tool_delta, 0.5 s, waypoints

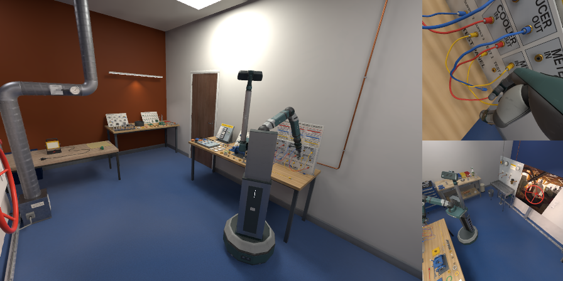R 1033 713 1856, 5 93 -37, 60 27 75, 14, tips 15 27 124, 16 67 125, 7 43 74. Base. Camera 1711, 2 28 96, 100 -5 0

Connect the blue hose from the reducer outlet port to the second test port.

R511469500476526557499t500500500i499500500m500499500 B500500500
